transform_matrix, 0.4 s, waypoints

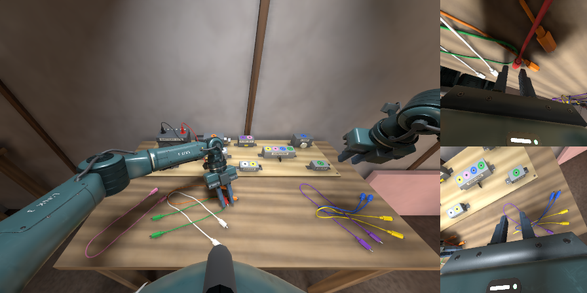R 436 -384 214, 41 -11 -91, -26 -97 0, 26. L 412 -26 27, -52 -25 -82, 44 -90 0, 23. Base. Head 0 38. Camera 116 0 512, 79 0 -62, 0 -100 0
right matrix: 0.875 -0.261 0.408 0.436 -0.238 -0.965 -0.106 -0.384 0.422 -0.004 -0.907 0.214; gripper: 0.026
left matrix: 0.738 0.435 -0.516 0.412 0.355 -0.900 -0.252 -0.026 -0.574 0.003 -0.819 0.027; gripper: 0.023
base: 0.000 0.000 0.000
head: -0.002 0.664

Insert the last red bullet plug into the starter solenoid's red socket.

left matrix: 0.738 0.436 -0.516 0.412 0.355 -0.900 -0.252 -0.026 -0.574 0.003 -0.819 0.016
